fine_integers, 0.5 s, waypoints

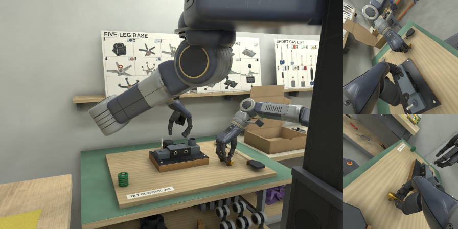R 464 -22 44, 0 -1 -100, -19 98 -1, 3, tips 15 36 124, 24 54 126, 6 55 125, -9 41 58, -21 40 52. L 488 186 159, 6 21 -98, -22 96 20, 48, tips 15 -16 124, 24 -79 126, 6 -79 126, -10 -40 66, -21 -39 60. Base. Camera -419 366 448, 96 -16 -22, -17 -99 1
46377,-2162,4356,3063,-31242,93,349,1525,3577,12427,2388,5383,12591,625,5468,12534,-944,4103,5755,-2133,4048,5244,48784,18583,15919,-3208,30260,3178,4758,1517,-1607,12449,2402,-7879,12572,598,-7853,12556,-1009,-4007,6562,-2140,-3894,5952,0,0,0

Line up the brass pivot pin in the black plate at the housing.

46209,-1370,6734,3072,-31245,85,0,1618,4540,12138,2252,4727,12404,576,5119,12376,-1033,4284,5548,-2150,4189,5108,42315,29367,14258,-4403,30662,1652,4909,1514,-1434,12449,2403,-7840,12571,588,-7895,12555,-1016,-4014,6594,-2113,-3887,5960,-4,-24,-1
